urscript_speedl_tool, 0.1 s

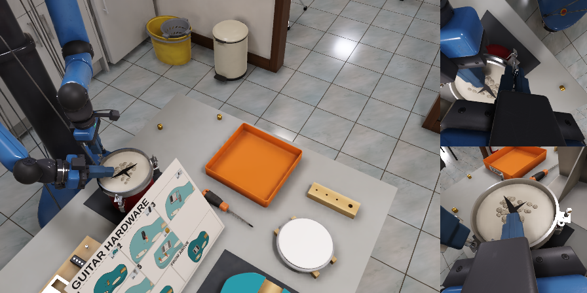R -373 946 668, 86 44 27, 30 0 -95, 0. L -415 913 736, 0 100 1, 0 -1 100, 8. Base. Camera 1100, -3 78 63, 100 3 0

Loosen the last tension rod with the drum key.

speedl(in_tool([0.000, 0.000, 0.000, 0.00, 0.00, 0.00]), a=5) # right
rq_move(255) # right
speedl(in_tool([0.000, 0.000, 0.000, 0.00, 0.00, 0.00]), a=5) # left
rq_move(255) # left
set_base([0.000, 0.000, 0.00])
